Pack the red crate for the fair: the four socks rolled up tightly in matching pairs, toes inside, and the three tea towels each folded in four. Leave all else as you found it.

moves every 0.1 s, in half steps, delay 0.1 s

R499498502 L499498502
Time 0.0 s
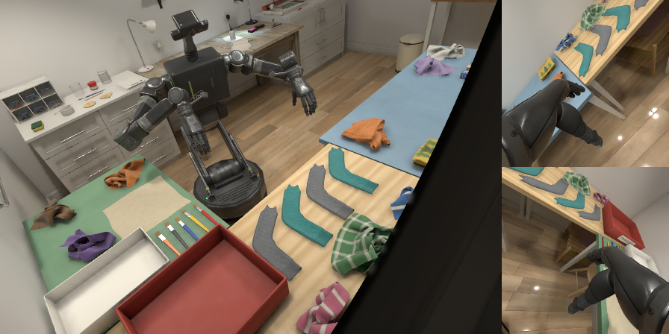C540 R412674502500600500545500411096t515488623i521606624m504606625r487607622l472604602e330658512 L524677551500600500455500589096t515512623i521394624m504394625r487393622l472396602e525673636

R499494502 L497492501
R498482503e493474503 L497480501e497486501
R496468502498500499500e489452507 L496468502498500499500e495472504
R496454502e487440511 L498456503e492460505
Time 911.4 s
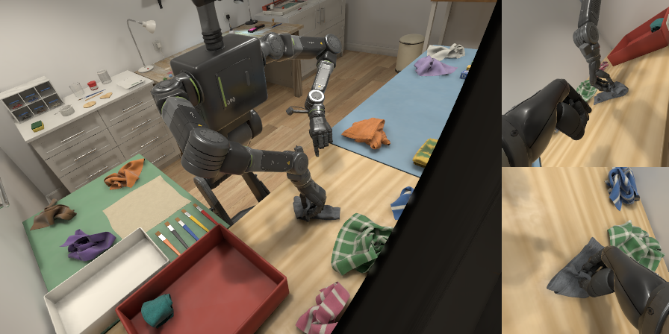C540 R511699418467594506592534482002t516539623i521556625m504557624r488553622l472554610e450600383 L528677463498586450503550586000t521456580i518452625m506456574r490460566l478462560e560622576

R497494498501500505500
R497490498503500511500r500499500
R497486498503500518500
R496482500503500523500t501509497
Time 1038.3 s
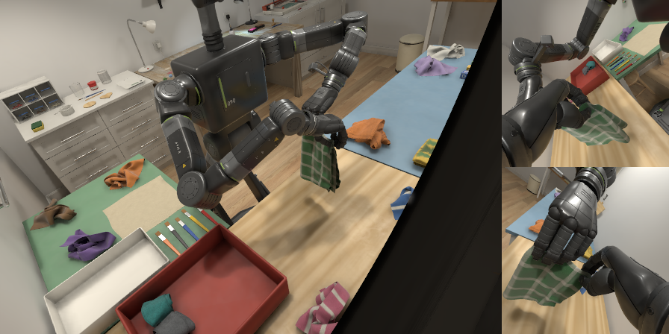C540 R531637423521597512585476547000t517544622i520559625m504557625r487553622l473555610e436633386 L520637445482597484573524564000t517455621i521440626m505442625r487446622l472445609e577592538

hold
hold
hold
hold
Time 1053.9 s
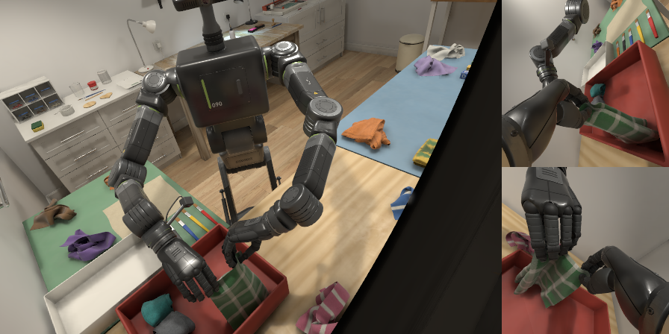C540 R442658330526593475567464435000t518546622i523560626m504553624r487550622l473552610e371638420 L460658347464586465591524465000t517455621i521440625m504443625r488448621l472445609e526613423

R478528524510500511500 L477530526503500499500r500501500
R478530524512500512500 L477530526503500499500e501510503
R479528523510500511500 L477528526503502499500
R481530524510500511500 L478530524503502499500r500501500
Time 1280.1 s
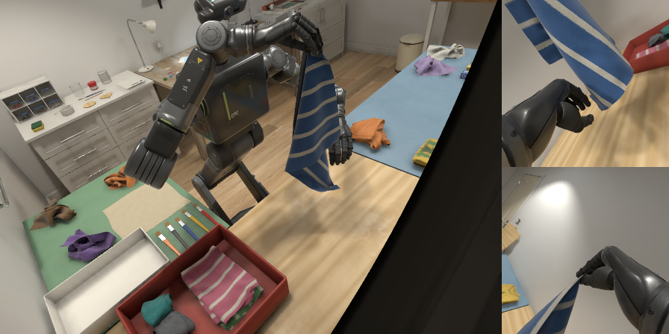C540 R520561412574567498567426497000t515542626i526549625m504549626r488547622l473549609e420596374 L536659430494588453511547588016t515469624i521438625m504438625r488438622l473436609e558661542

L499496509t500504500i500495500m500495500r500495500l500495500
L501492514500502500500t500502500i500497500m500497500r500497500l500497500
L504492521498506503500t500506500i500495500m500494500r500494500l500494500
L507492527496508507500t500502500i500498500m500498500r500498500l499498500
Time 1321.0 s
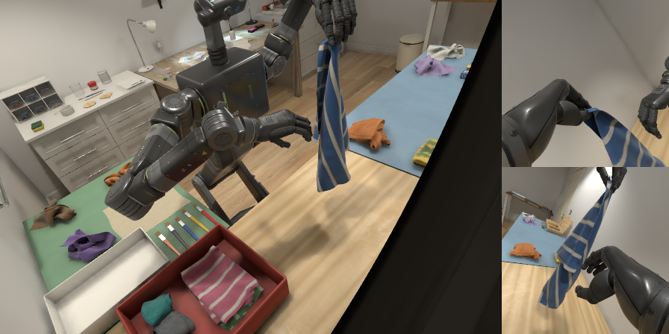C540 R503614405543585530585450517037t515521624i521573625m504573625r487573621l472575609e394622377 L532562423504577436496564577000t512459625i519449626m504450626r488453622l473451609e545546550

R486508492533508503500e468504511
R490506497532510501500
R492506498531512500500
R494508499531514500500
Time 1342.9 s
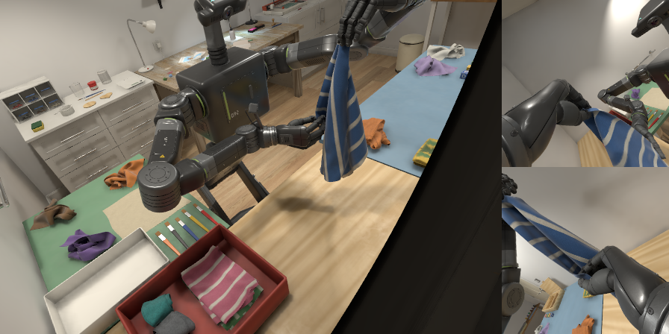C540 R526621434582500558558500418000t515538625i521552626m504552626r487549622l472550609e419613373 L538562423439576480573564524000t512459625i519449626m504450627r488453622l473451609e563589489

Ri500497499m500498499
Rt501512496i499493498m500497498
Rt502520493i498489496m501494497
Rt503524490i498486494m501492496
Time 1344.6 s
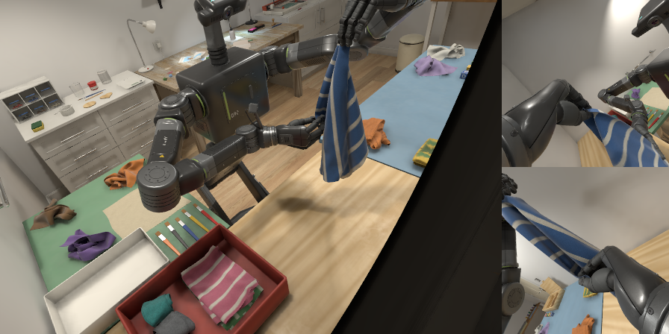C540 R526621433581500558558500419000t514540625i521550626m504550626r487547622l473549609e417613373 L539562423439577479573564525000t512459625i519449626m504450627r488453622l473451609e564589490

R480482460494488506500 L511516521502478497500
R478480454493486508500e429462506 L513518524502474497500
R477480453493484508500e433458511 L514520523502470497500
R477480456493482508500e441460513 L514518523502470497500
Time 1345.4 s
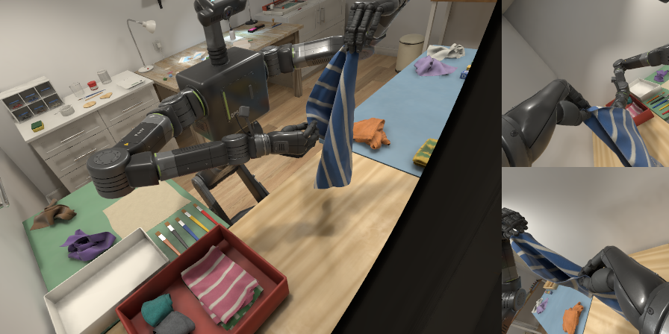C540 R517614416567513574574499433000t514540625i521551626m504550626r487547622l473549609e393599376 L545570430455580462561559552000t512459625i519449626m504450626r488453622l473451609e575599513

R493482484477484496500 L508508514501486498500
R493486489474484493500 L506512513501486498500
R493486489474484493500 L505510510501486498500
R495486490475484492500e504538498 L505508510501488498500
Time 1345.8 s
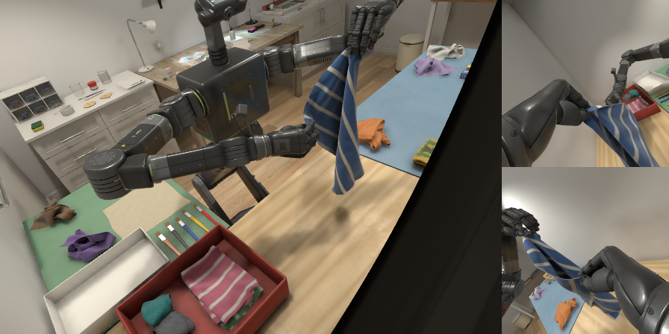C540 R516612413558523578581488443000t514541625i521551626m504550626r487547622l473549609e391602377 L547573432461581457555558560000t512459625i519449626m504450626r488453622l473451609e577601521

R493486491475484492500e507542497 L504508512503488499500
R493488491476484493500 L504506512503488499500
R495488492476484493500 L504506512501488498500e501498529
R495486492475484492500 L504506509500486500500e501496533
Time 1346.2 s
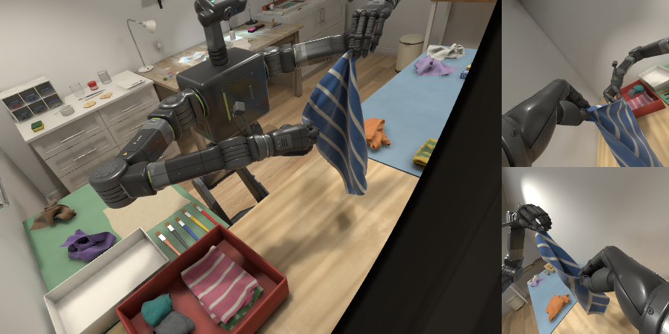C540 R514610410550535579586474457000t514541625i521551626m504550626r487547622l473549609e392609376 L549576434465583455550556566000t512459625i519449626m504450626r488453622l473451609e577602526

R494486494474484493500 L503508511501486498500e501500526
R496488495475486494500 L504508509501488498500e500502519
R498486496476486493500 L504504509501488498500
R498490496476484493500 L504508509503488499500
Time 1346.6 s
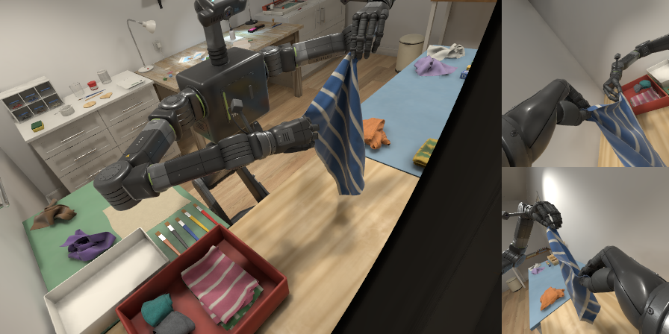C540 R513608408543548577589463473000t514541625i521551626m504550626r487547622l473549609e395610376 L550577435471583453543556571000t512459625i519449626m504450626r488453622l473451609e577602532

R496488495474484493500 L502506508503488499500
R497486498474484493500 L502504508501488498500
R497486498474484493500 L501506510501486498500
R498486499476484493500 L503508511500486500500
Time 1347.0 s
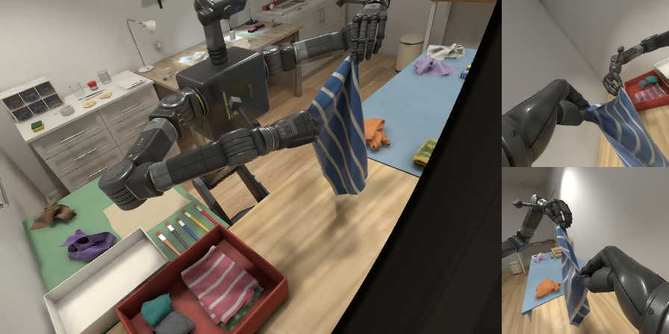C540 R513606407537559571589455491000t514541625i521551626m504550626r487547622l473549609e399610375 L551579437475584452537554575000t512459625i519449626m504450626r488453622l473451609e577601536

R498486499476484493500 L504508509501488498500
R498486499474484493500 L504508509501488498500
R500486500475488494500 L502506508503486499500
R497484501478502498500 L502508508503486499500
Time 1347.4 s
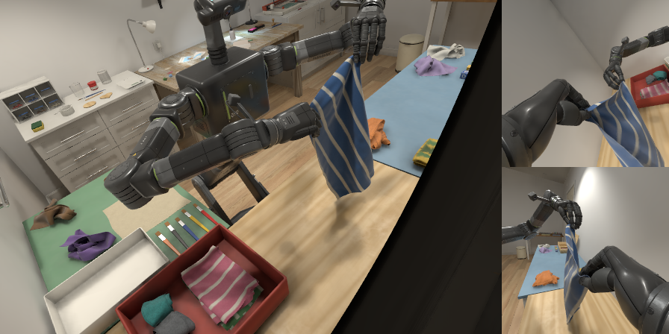C540 R512604406532570563587451510000t514541625i521551626m504550626r487547622l473549609e403609374 L552581438481584450530554579000t513459625i519449626m504450626r488453622l473451609e577601541

R496484502480516502500 L501508510503484499500
R496482502480522502500 L503508511503482499500
R496482502480524502500 L501508510505484499500
R497482501482524503500 L502510508505484499500
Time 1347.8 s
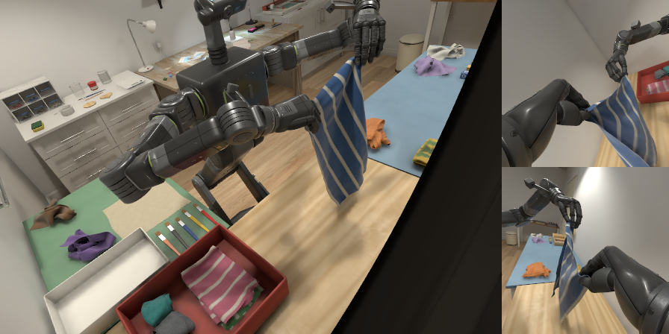C540 R513602406536579549588453511000t514541625i521551626m504550626r487547622l473549609e402603374 L554583440487586450521552583000t513459625i519449626m504450626r488453622l473451609e576601545

R499484502482524503500 L505510508504482500500
R499484502482524503500 L505510508504482500500
R499482502480524502500e493452512 L502510508505484499500
R499480502480522502500 L502512508505484499500e496492514
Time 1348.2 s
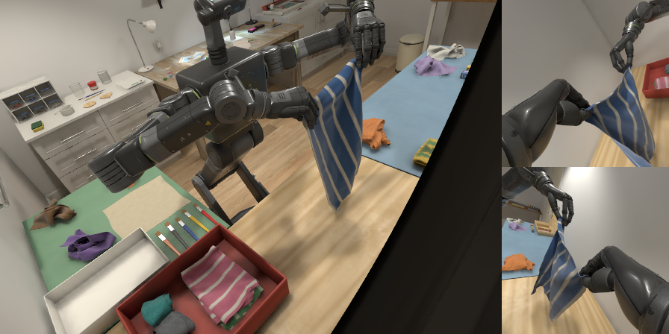C540 R513599405541586531590456502000t514541625i521551626m504550626r487547622l473549609e399595376 L555586441493587452510548587000t513459625i519449626m504450626r488453622l473451609e576600548

R498480503482524503500 L502512508505484499500e496490514
R500482504482524503500 L502510508505482499500e497492512
R501482503481524505500 L502512508505482499500e498494508
R501484503482522503500 L503510507503484499500e498496508
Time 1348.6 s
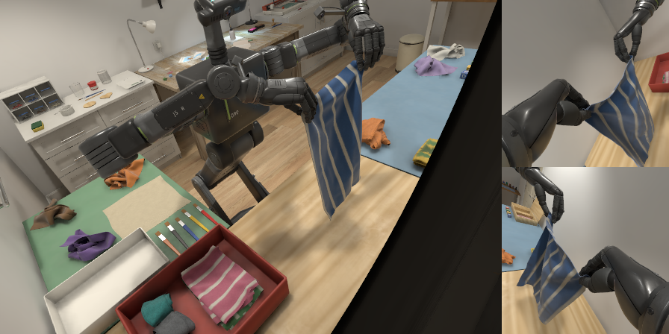C540 R513595404543589512590458492000t514541625i521551626m504550626r487547622l473549609e398585378 L556589443500589455500545589000t513459625i519448626m504450626r488453622l473451609e575598550

R501482503483518501500 L503508507503486499500
R499486502487514502500 L502506504503490499500
R500490500492512502500 L501504503503494499500
hold
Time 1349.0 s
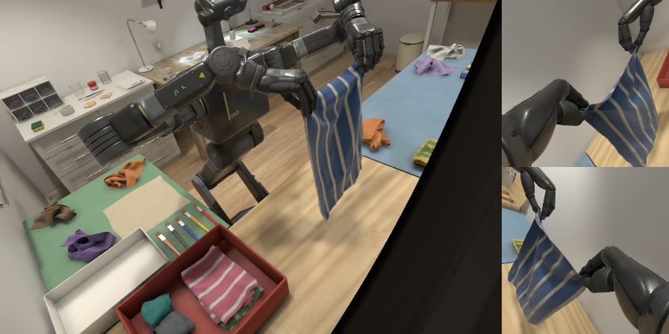C540 R513592404542591495589458484000t514541625i521551626m504550626r487547622l473549609e401579380 L557591444504590457490543590000t513459625i519448626m504450626r488453622l473451609e574597552

L497500501500498500500
hold
R497498501
hold
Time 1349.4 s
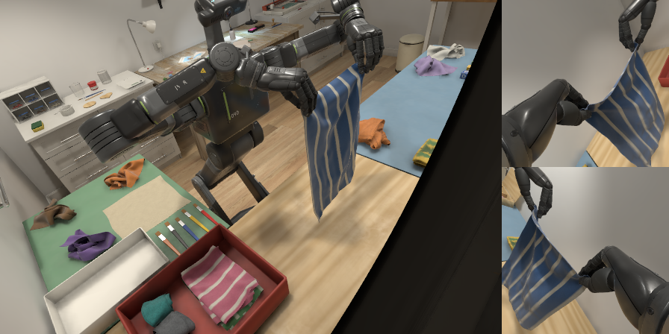C540 R513592404541591492589458482000t514541625i521551626m504550626r487547622l473549609e402578380 L557592445505590458489543590000t513459625i519448626m504450626r488453622l473451609e574597552

hold
R497500501 L498498499
R497500498 L497498498
hold
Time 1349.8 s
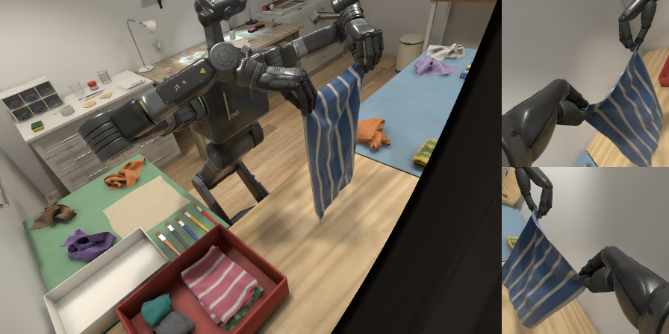C540 R513592404541591492589458482000t514541625i521551626m504550626r487547622l473549609e401578380 L557592444505590458489543590000t513459625i519448626m504450626r488453622l473451609e574597551

hold
hold
R499498502
hold
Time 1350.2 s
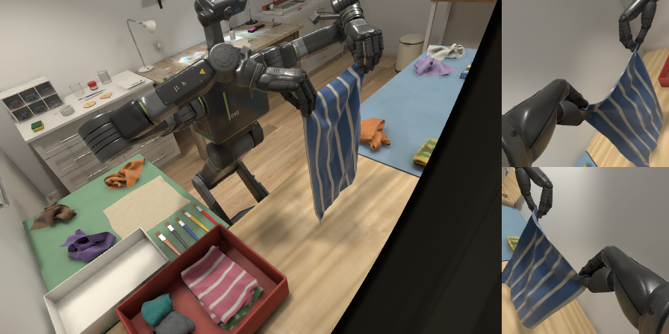C540 R513592404541591493589458482000t514541625i521551626m504550626r487547622l473549609e401578380 L557592444505591458489543590000t513459625i519448626m504450626r488453622l473451609e574597551

hold
hold
hold
hold
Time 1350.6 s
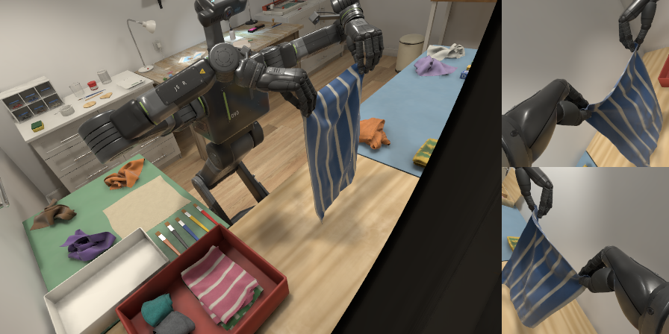C540 R513592404541591493589458482000t514541625i521551626m504550626r487547622l473549609e401578380 L557592444505590458489543590000t513459625i519448626m504450626r488453622l473451609e574597551

hold
hold
hold
hold
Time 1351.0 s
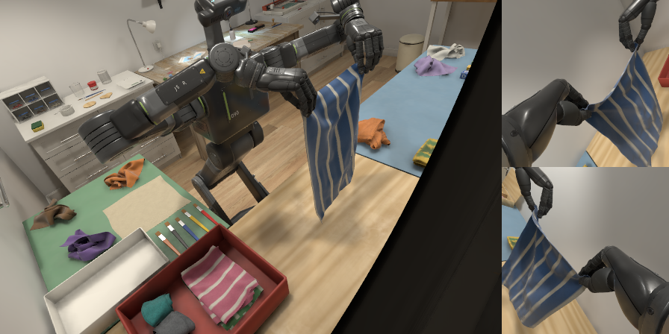C540 R513592404541591493589458482000t514541625i521551626m504550626r487547622l473549609e401578380 L557592444505590458489543590000t513459625i519448626m504450626r488453622l473451609e574597551

hold
hold
hold
hold
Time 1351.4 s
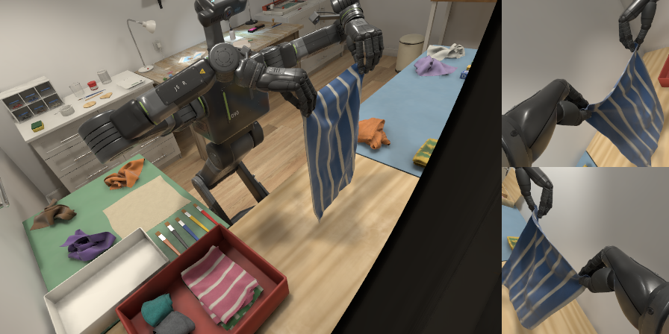C540 R513592404541591493589458482000t514541625i521551626m504550626r487547622l473549609e401578380 L557592444505590458489543590000t513459625i519448626m504450626r488453622l473451609e574597551

hold
hold
hold
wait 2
R494498506499498502500 L495498504503502499500
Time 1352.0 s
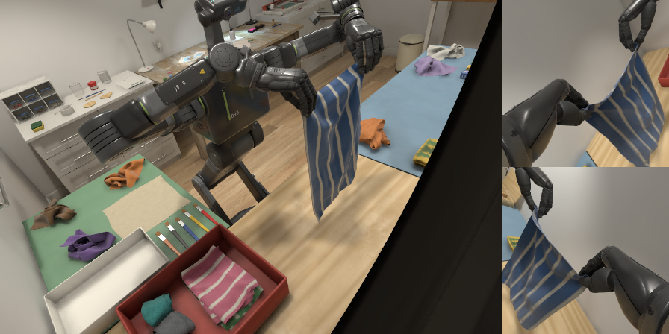C540 R513592404541591493589458482000t514541625i521551626m504550626r487547622l473549609e401578380 L557592444505590458489543590000t513459625i519448626m504450626r488453622l473451609e574597551

R489500510500496504500 L490500508504504500500
R485500514500496507500 L486500515507504500500
R481500516501494510500 L483500520509506501500
R478502522500492512500 L479500523512508500500
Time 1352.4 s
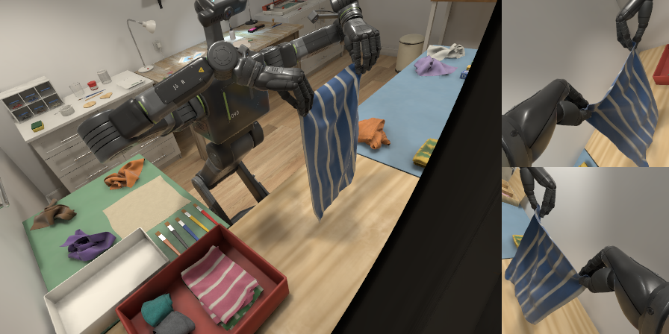C540 R511592406538592494591462485000t514541625i521551626m504550626r487547622l473549609e401578380 L555592447504592461491539592000t513459625i519448626m504450626r488453622l473451609e574597551

R478502522500492512500 L477502523513508501500
R478502522502492513500 L477502523513508501500
R477502523503492511500 L478504522512508500500
R478504524502492513500 L478504522512508500500
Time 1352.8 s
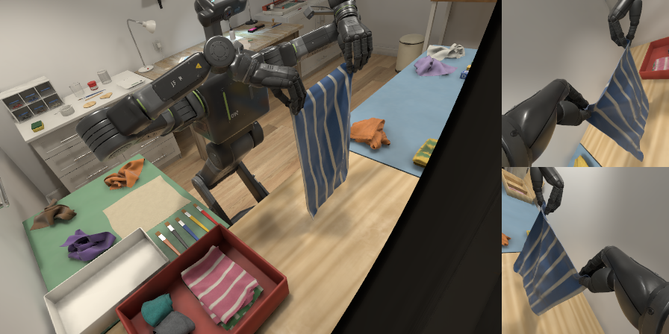C540 R506593411530595497595470490000t514541625i521551626m504550626r487547622l473549609e400577381 L551593452502595469497531595000t513459625i519448626m504450626r488453622l473451609e574595552

R479504523502492513500 L478502522513508501500
R479504523502492513500e497488505 L478502522513508501500
R478504522500492512500 L478504522512508500500
R478504522500492512500 L477506523510508499500
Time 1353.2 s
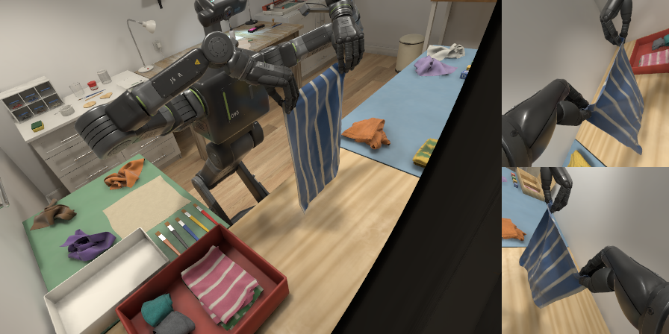C540 R501595416521598499598479495000t514541625i521551626m504550626r487547622l473549609e400575382 L546594457500598478502522598000t513459625i519448626m504450626r488453622l473451609e574594551

R479506523501492510500 L477504523510508499500
R479506523501492510500 L479506523512508500500
R479506523500492512500 L478506522512508500500
R479506523500492512500 L479506520513508498500
